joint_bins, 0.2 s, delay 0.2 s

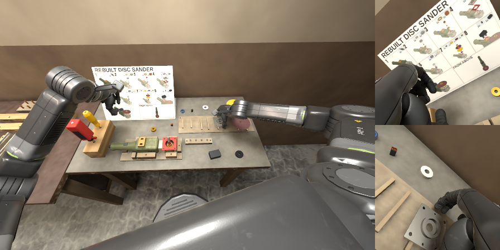R joints 53 66 -82 103 31 -50 72, 463 -355 36, -1 0 -100, 98 -20 -1, 78, tips 15 0 124, 24 93 126, 6 93 125, -10 40 66, -21 39 59. L joints 55 32 -44 107 40 -92 39, 517 139 235, 0 0 -100, -98 18 0, 17, tips 17 -24 106, 17 -69 107, 6 -44 74, -10 -40 66, -22 -40 59. Torso joints 359. Base. Head -17 53. Camera 65 -23 641, 56 -18 -81, -30 -95 0

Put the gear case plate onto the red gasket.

128 128 128 127 128 128 128 206 128 128 128 128 128 128 128 128 128 128 128 128 128 128 128 128 128 128 128 128 128 128 46 128 128 128 128 128 128 128 128 128 128 128 128 128 128 128 128 128 128 128 128 128
